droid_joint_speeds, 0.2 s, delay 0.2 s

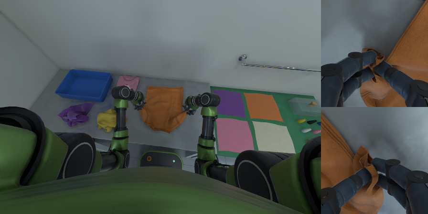R joints -1 -3 124 32 -94 134, 450 -158 81, 0 0 -100, -55 -83 0, 0, tips 0 -10 146, 12 4 147, -12 5 147. L joints 4 -3 123 34 -96 130, 456 185 78, 0 0 -100, 55 -84 0, 0, tips 0 8 147, 12 -6 148, -12 -6 148. Torso joints 598. Base. Head 5 62. Camera 97 6 784, 47 4 -88, 9 -100 0

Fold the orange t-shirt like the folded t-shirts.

[0.21, -0.28, 0.23, -0.16, 0.18, 0.18, 1.00, 0.000, 0.000, 0.000, 0.000, 0.000, 0.000, 0.000, 0.000, 0.000, 0.12, -0.23, 0.21, -0.14, 0.14, 0.21, 1.00, 0.000, 0.000, 0.000, 0.000, 0.000, 0.000, 0.000, 0.000, 0.000, 0.000, 0.000, 0.000, 0.00, 0.00, 0.00]
